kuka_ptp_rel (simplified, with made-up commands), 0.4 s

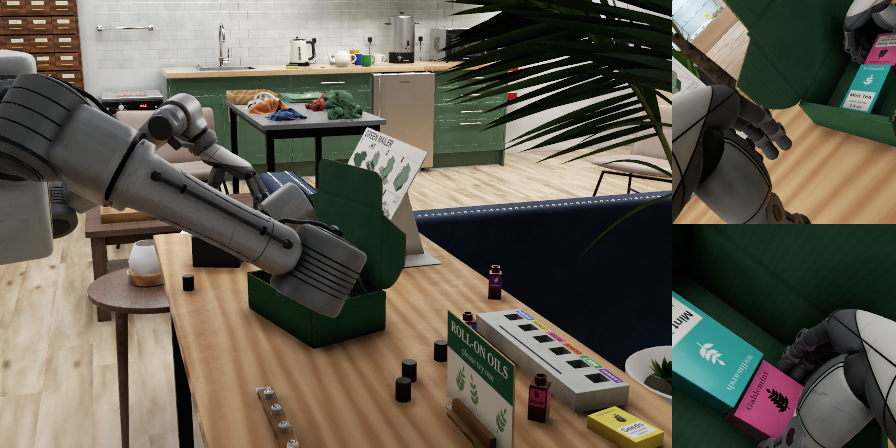R joints 52 33 -73 106 27 -82 83, 616 -45 26, -10 0 -100, 100 1 -10, 65, tips 12 10 134, 25 91 135, 7 91 135, -11 92 131. L joints 24 40 -14 127 50 -91 12, 576 243 163, 0 0 -100, -82 57 0, 63, tips 12 -11 134, 25 -90 135, 7 -90 136, -11 -91 132. Torso joints 722. Base. Camera -139 -1224 571, 53 81 -26, 83 -55 -1

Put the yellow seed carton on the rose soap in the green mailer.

R: PTP_REL {A1 5.00, A2 2.73, A3 4.33, A4 6.85, A5 7.06, A6 -6.91, A7 -0.18}
R: GRIP(64.8)
